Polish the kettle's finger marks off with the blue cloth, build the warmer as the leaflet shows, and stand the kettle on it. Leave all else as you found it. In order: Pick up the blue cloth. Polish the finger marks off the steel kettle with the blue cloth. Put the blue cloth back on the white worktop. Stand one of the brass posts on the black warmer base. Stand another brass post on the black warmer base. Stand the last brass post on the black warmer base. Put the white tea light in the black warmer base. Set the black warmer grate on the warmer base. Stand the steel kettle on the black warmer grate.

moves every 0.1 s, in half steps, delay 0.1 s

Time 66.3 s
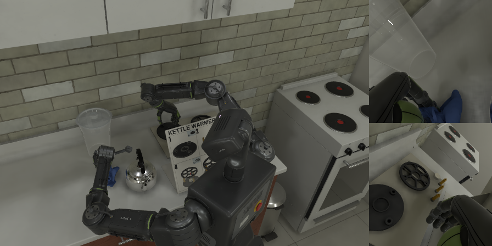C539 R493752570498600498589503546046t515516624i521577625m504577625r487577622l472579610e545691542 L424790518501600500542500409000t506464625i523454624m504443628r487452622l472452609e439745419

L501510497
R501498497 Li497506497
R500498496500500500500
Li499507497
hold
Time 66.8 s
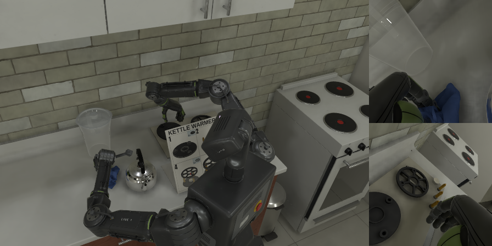C539 R495753572498600498589502546046t515516624i521577625m504577625r487577622l472579610e547691543 L423791518501600500542500409001t506464625i522453625m503443628r487452622l472452609e439746418

Lt510480495
R501498497 L501498497
R499498496 L500498496
hold
hold
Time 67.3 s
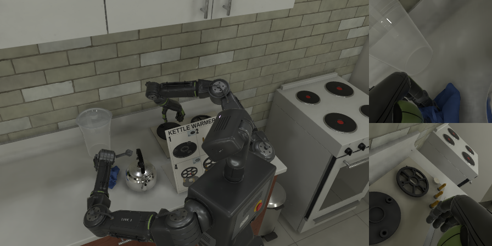C539 R495753572498600498589502546046t515516624i521577625m504577625r487577622l472579610e547691543 L423791517501600500542500409001t506464625i521453625m503443628r487452622l472452609e439746418

hold
E498500
E482499
E454497
E420495
E392494
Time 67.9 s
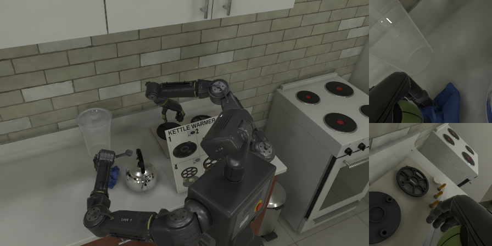C539 R495753571498600498589502546046t515516624i521577625m504577625r487577622l472579610e547691543 L423791517501600500542500409001t506464625i521453625m503443628r487452622l472452609e439746418

E378493
E378493
E396494
L501498498 E427496
hold
